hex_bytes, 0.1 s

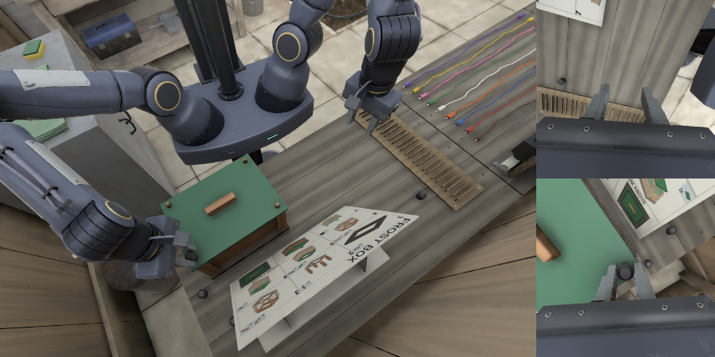R -224 563 110, 24 97 1, 5 0 -100, 23. L 184 515 410, -1 100 0, -69 -1 73, 44. Base. Camera 777, -8 88 46, 100 9 0

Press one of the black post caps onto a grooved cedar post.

7FB7FD815800800800FFF80080080080080080098B800800800
